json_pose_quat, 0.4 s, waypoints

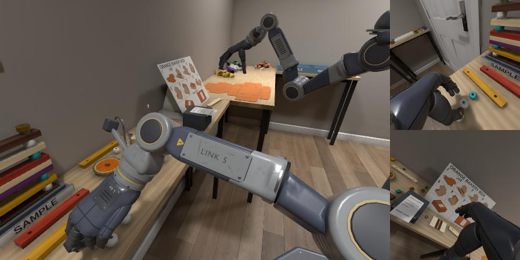R 569 -387 254, 9 -4 -99, 99 -7 10, 96, tips 15 -12 123, 21 106 124, 4 106 125, -13 107 122, -28 104 102. L 676 411 58, 33 -9 -94, -26 -96 0, 33, tips 15 -22 124, 23 -71 126, 6 -71 125, -10 -40 66, -22 -39 60. Base. Camera 407 597 412, 30 -85 -44, -94 -34 2
{"right": {"position": [0.569, -0.387, 0.254], "rotation": [0.046, 0.731, 0.680, 0.021], "gripper": 0.096, "thumb": [0.015, -0.012, 0.123], "index": [0.021, 0.106, 0.124], "middle": [0.004, 0.106, 0.125], "ring": [-0.013, 0.107, 0.122], "little": [-0.028, 0.104, 0.102]}, "left": {"position": [0.676, 0.411, 0.058], "rotation": [0.023, 0.976, -0.132, 0.170], "gripper": 0.033, "thumb": [0.015, -0.022, 0.124], "index": [0.023, -0.071, 0.126], "middle": [0.006, -0.071, 0.125], "ring": [-0.010, -0.040, 0.066], "little": [-0.022, -0.039, 0.060]}, "base": [0.000, 0.000, 0.000]}

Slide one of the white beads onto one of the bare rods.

{"left": {"position": [0.688, 0.409, 0.019], "rotation": [0.015, 0.982, -0.087, 0.169], "gripper": 0.034, "thumb": [0.015, -0.022, 0.125], "ring": [-0.010, -0.040, 0.065], "little": [-0.021, -0.039, 0.059]}}
